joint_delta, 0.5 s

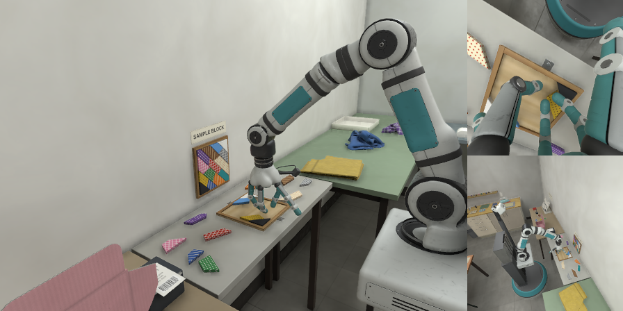R joints 1 17 115 -5 50 -62, 518 -26 47, -4 -7 -100, 42 90 -8, 26, tips 0 -20 147, 113 -37 129, 12 17 146, -12 17 146, -113 -36 129. Torso joints 412. Base. Camera 48 778 542, 57 -76 -32, -81 -59 -4

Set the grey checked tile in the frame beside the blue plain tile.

R476532490443504564489t500505499i498500502m497495500r503496500l502501502 B500500500
